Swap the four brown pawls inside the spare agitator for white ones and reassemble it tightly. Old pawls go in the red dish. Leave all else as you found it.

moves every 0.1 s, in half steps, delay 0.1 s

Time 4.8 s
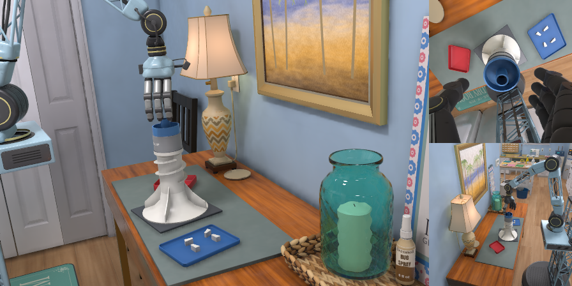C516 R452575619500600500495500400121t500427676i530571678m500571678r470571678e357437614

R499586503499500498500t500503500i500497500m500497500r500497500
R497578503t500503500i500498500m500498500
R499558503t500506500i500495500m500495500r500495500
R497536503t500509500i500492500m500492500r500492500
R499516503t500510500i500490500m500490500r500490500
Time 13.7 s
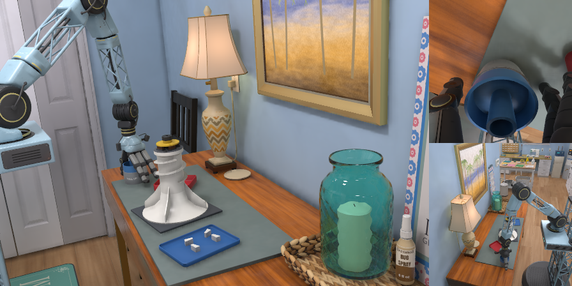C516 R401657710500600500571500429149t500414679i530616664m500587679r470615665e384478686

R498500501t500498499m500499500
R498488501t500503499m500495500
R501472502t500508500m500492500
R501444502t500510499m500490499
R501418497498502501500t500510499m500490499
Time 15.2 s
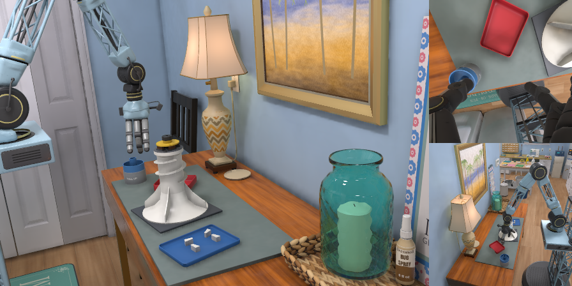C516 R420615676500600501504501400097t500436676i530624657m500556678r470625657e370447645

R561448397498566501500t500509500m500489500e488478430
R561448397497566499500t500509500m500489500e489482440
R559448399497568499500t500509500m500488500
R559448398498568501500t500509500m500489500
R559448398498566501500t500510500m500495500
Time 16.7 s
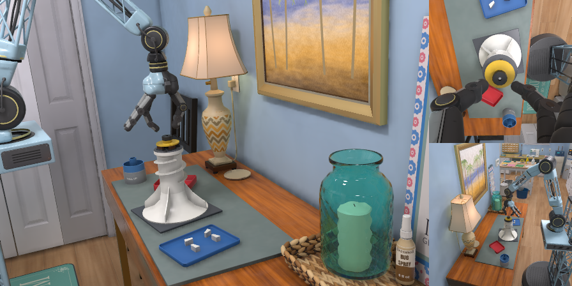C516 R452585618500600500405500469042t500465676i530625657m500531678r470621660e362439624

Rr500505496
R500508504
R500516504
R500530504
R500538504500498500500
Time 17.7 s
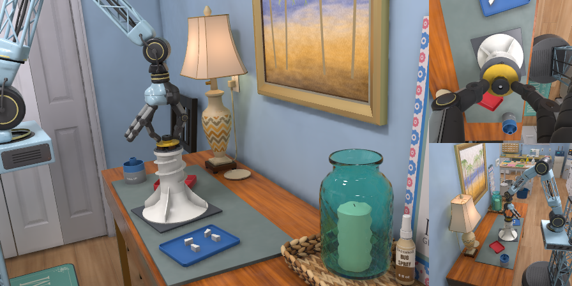C516 R453594619500600500405500468038t500467676i530625657m500529678r470625657e369442626

Rt500505500m500495500
Rt500501500m500498500
Rt500508497i500498502m500486495r500498502
Rt500517494i500494505m500474489r500495505
Rt500524490i500492507m500465483r500492506
Rt500523491i500492506m500466484r500492507
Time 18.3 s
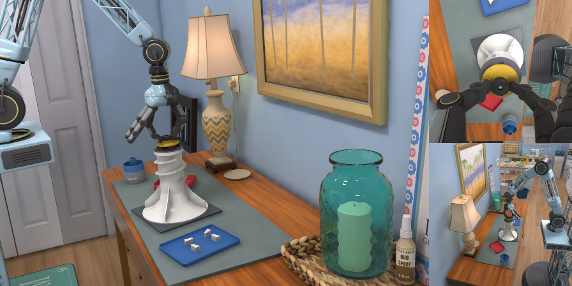C516 R453595619500600500405500468026t500474675i530623659m500523678r470623659e369442626

Rt500523491i500492506m500465484r500492506
Ri500492506r500492506
R499498503i500492505r500492505
Ri500492505r500492505
Ri500493504r500492505
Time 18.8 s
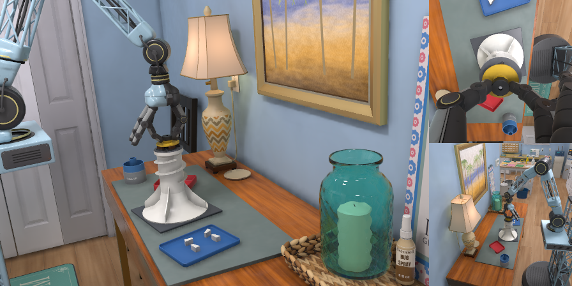C516 R453595619500600500405500468025t500475675i530610668m500523677r470610669e369442626

Ri500492504r500492504
hold
R499498503500484500500i500494503r500496502
R499498503500458500500i500494503r500495502
R499498503500432500500
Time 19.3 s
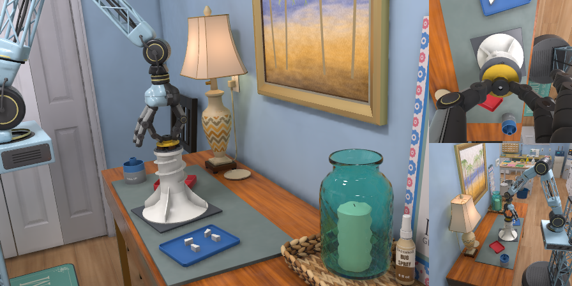C516 R453595619500600500407500464025t500475675i530599674m500523678r470599674e369442626

R499498503500416500500e519504460
R499498503500410500500
R499498503500408500500
R499498503500408500500
R499498503500408500500
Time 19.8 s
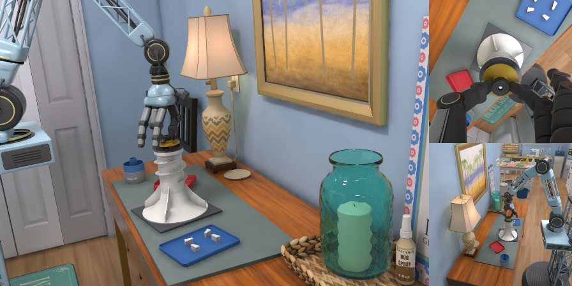C516 R453595619500600500454500411025t500475675i530595676m500523678r470595676e370442621

R499498503500406500500
R499498503500406500500
R499498503500408500500
R500498504500408500500
R500498504500408500500e521506455
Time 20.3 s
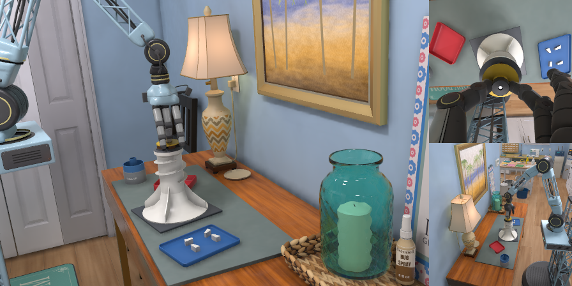C516 R453595619500600499537499407025t500475675i530595676m500523678r470595676e370441616

R499498503501408502500
R499498503501408502500
R498500505501406502500
R498498505502406499500
R498498505500408500500
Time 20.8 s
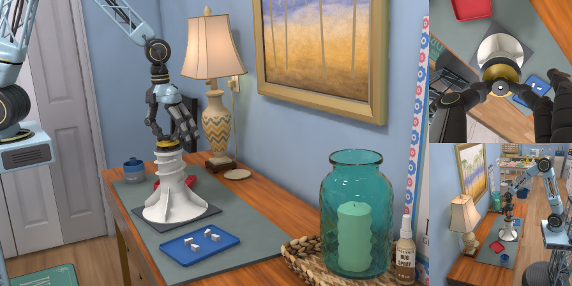C516 R453595619500600500594500467025t500475675i530595676m500523678r470595676e371441610

R498500505500408500500
R498500505501408502500
R498498505501408502500
R498500505500406500500
R498500505500406500500
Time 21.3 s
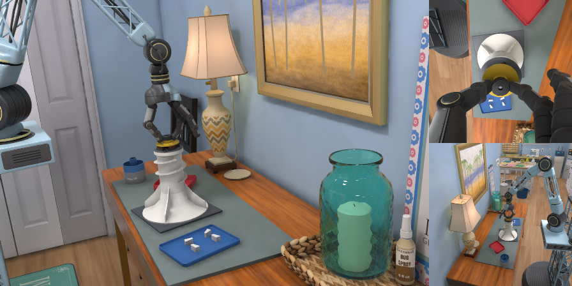C516 R453594619500600500587500548025t500475675i530595676m500523678r470595676e371442604

R498500505500408500500
R498500505498408501500e520514447
R498500505498406501500
R497500503501404502500
R497500503501404502500
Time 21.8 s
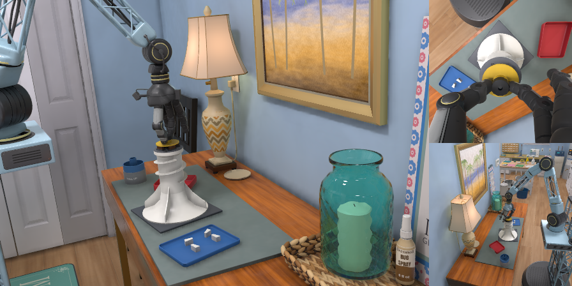C516 R453594619501600500521500598025t500475675i530595676m500523678r470595676e372443597

R497500503500404500500
R497500503500404500500
R497500503500402500500
R497500503500402500500
R497500503500402500500e519526428
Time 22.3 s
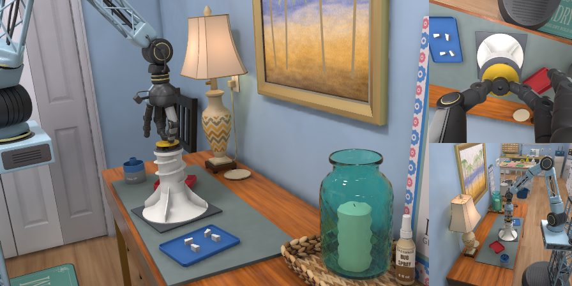C516 R453594619500600500444500583025t500474675i530595676m500523678r470595676e374445589

R497500503500402500500
R497500503500400500500
R497500503500398500500
R500500504500402500500
R497502503500414500500e521544410
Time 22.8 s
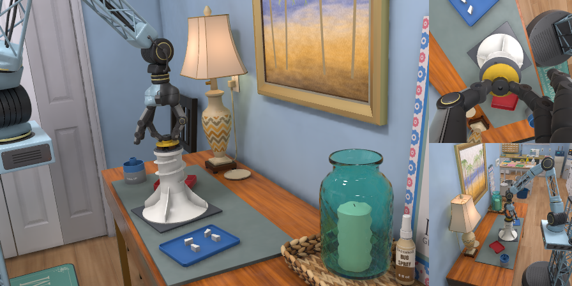C516 R453594619500600500400500498025t500474675i530595676m500523678r470595676e376449577

R498502505500434500500e523552401
R499500503500464500500
hold
hold
hold
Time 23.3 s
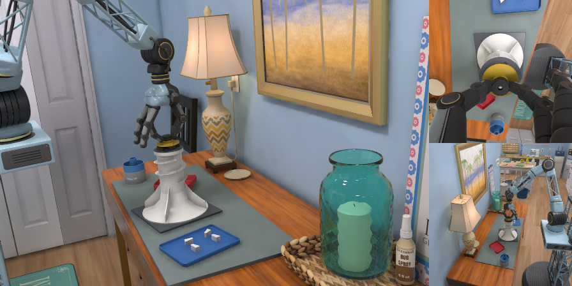C516 R453594619500600500413500451025t500475675i530595676m500523678r470595676e379455565

Rt500515495m500477491e505520464
Rt500504499m500494499e507524457
Rt500499500m500501500e508526454
hold
Rt500499499
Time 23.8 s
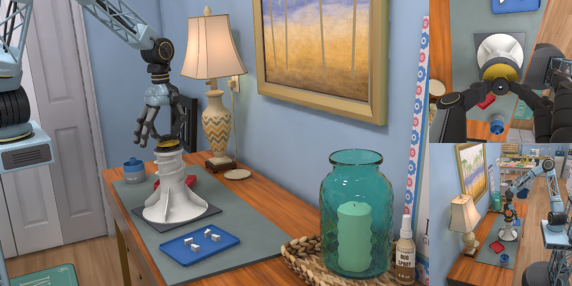C516 R453594619500600500413500451028t500473676i530595676m500524678r470595676e380456563

Rm500500499
Rt500497500m500503500
Rt500494500i500512494m500506500r500512494
Ri500519490r500520489
Rt500497500i500518489r500520488
Ri500512491r500516489
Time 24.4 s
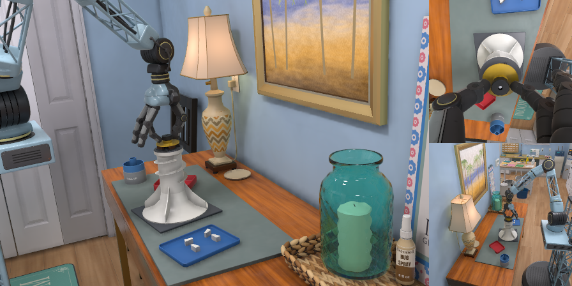C516 R453594619500600500413500451037t500469675i530601674m500529678r470601673e380456563

Ri500507495r500511491e507524458
R498502505500508500500i500508494r500507494e507524457
R499502503500534500500r500503497e500510478
R499502503500562500500i500505496r500505496e492488518
R500500504498584501500i500505496
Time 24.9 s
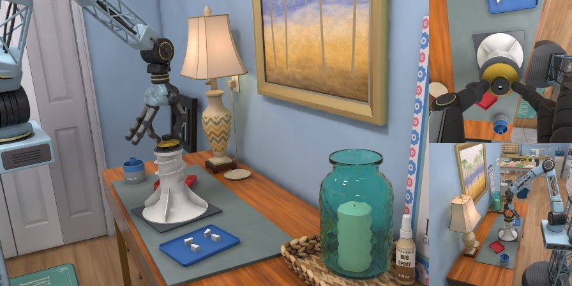C516 R452594619500600500410500456041t500467676i530617664m500531678r470621660e380456562

R498500507497596499500i500505495r500503497
R500500504499602498500
R500500500500602500500i500505496
R502500499500602500500
R501502502500602500500
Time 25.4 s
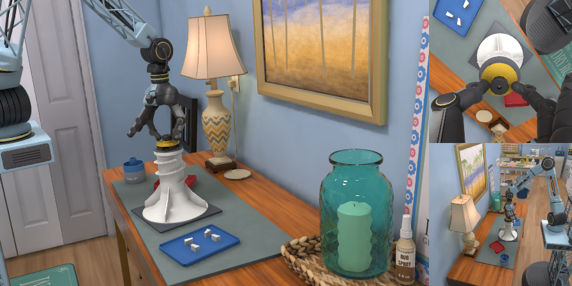C516 R452594619500600500410500544041t500467676i530620661m500531678r470625657e376448579

R500502504498600501500i500503497
R498500505498598501500
R500500504500598500500
R499502503500596500500i500503497e506502504
R498502501498596501500
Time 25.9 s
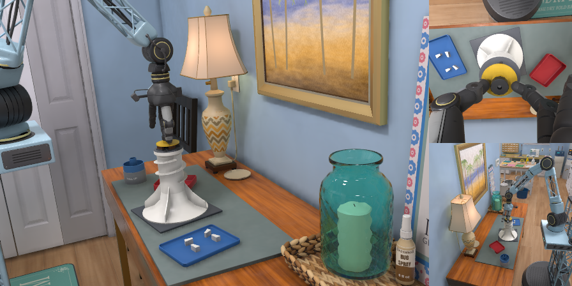C516 R453594619500600500481499598041t500467676i530622659m500531678r470625657e373444591

R500502500498596501500
R499502503499596498500
R500502504499594498500
R500502504500592500500
R500502504500592500500
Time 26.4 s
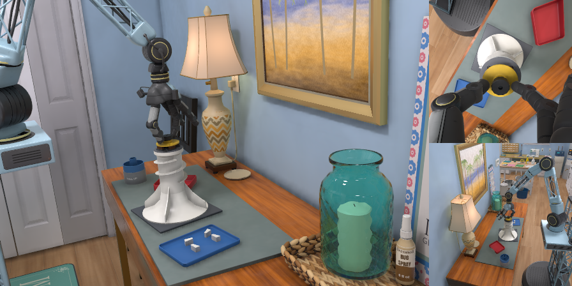C516 R453594619500600500563499577041t500467676i530622659m500531678r470625657e372442599

R499502503498594501500e513506499
R499500503498594501500
R499502503500592500500
R499502503500592500500
R497502503500594500500
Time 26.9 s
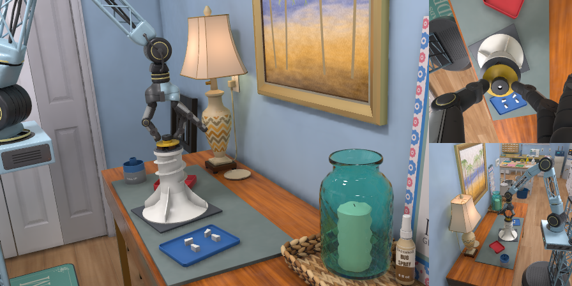C516 R453594619500600500600500503041t500467676i530622659m500531678r470625657e371442605

R500502504498594501500
R500502504497592499500
R500502504499592498500
R497502503500594500500
R499502503500594500500e519506499
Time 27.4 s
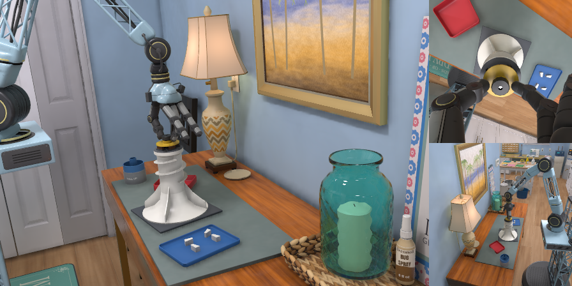C516 R453594619500600500568500426041t500467676i530622659m500531678r470625657e370441611

R501502502498592501500
R499502503498592501500
R500502504499594498500
R498502505499594498500
R497500503500592500500
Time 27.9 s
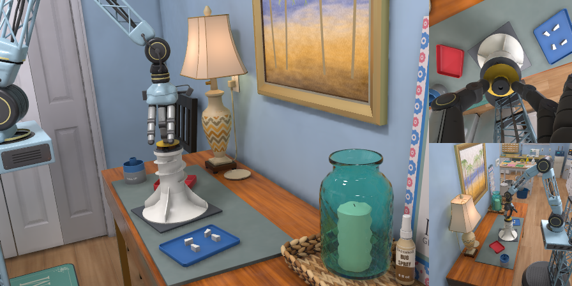C516 R453594619500600500488500401041t500467676i530622659m500531678r470625657e370441616

R499500503498592501500
R501502502498594501500e520510503
R499502503500592500500t500501500i500502498m500498500
R499502503500584500500t500504500m500495500
R499500503500570500500t500508500m500491500
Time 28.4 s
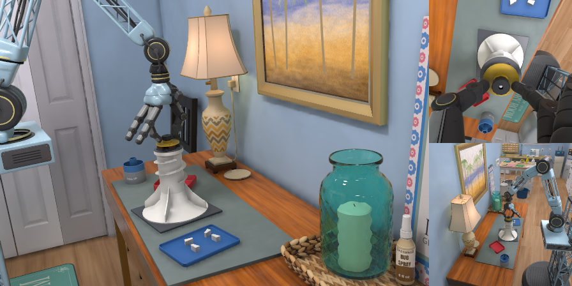C516 R453594619500600500417500444041t500467676i530622659m500531678r470625657e369441621

R500502504498542501500t500509500i500503497m500495500
R499502503498510501500t500504500m500495500
R499502503500472500500t500499500m500498499
R497502503500442500500t500504499i500502498m500490497r500497502
R497502503500422500500t500510497i500499501m500482494r500493506
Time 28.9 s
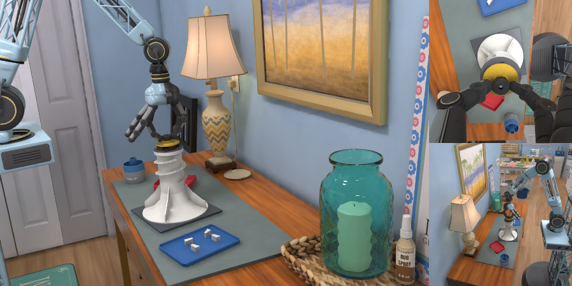C516 R453594619500600500406500466029t500473676i530621661m500526679r470625657e369442623

R499502503500414500500t500514495i500495504m500477492r500493506
R501500504500410500500i500493505m500479492r500492506
R500500504500408500500t500514495i500492506m500478492r500492506
R500500504500408500500i500492505r500492506
R500500504500408500500i500492505r500492505e521504460
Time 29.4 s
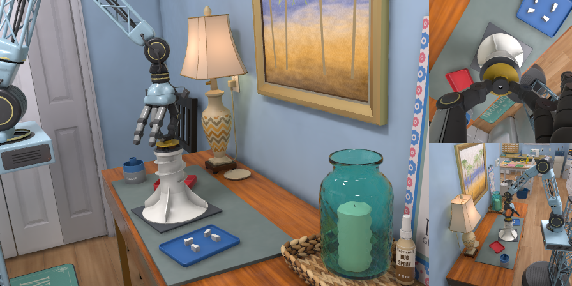C516 R453594619499600500456500410026t500474675i530613666m500523678r470614665e369441618

R500500504500410500500i500493504r500492505
R499500503502410499500i500493504r500492505
R500500504502408499500i500493504r500492505
R500500504500408500500r500492504
R500502504500410500500
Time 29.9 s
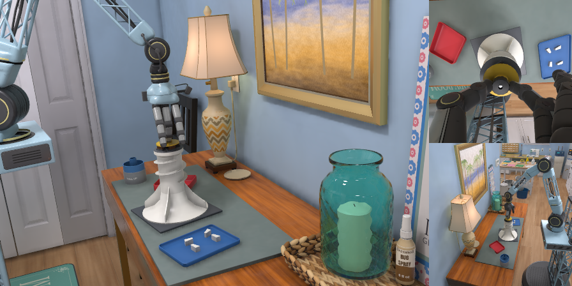C516 R453594619500600500538500407026t500475675i530602673m500524678r470602673e370441613

R500502504500410500500
R500500504500408500500i500498501r500497501
R500502504501408502500
R500502504501410502500e522510453
R500500504500408500500
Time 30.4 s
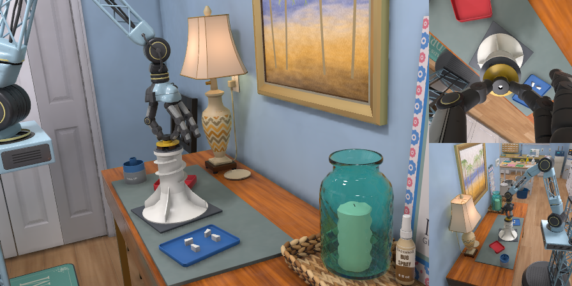C516 R453594619500600500594500466026t500475675i530598675m500523678r470595676e370441608

R500500504500406500500
R500502504501406502500
R500502504501406502500
R498502505500406500500
R498502505500406500500
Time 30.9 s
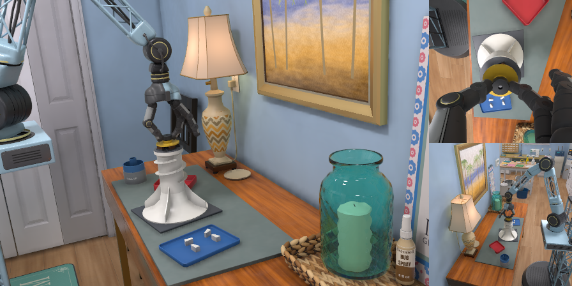C516 R453594619500600500587500549026t500474675i530598675m500523678r470595676e371442602

R498502505501404502500
R498502505499404503500e522516442
R498502505500406500500
R497502503500406500500
R497502503500404500500
